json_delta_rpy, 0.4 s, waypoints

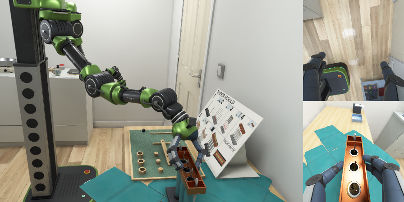R 572 -886 1002, -9 -77 -63, -99 -2 17, 42, tips 0 -29 144, 12 29 147, -12 31 146. L 441 593 750, 1 1 -100, 96 -28 1, 126, tips 0 75 145, 12 -74 147, -12 -74 147. Base. Camera 339 -1446 1407, 18 93 -33, 98 -17 5

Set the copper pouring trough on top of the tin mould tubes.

{"right": {"position": {"x": -0.3, "y": 0.7, "z": -2.1}, "rotation": {"roll": 0.1, "pitch": 0.0, "yaw": -0.1}, "grip": 0.29, "thumb": {"thumb_x": 0.0, "thumb_y": -6.6, "thumb_z": 4.5}, "index": {"index_x": 0.0, "index_y": 6.5, "index_z": 2.5}, "middle": {"middle_x": 0.0, "middle_y": 7.0, "middle_z": 3.5}}, "left": {"position": {"x": 0.2, "y": -0.1, "z": -0.1}}, "base": {"forward": 0.1, "left": 0.0, "turn_left": 0.0}}
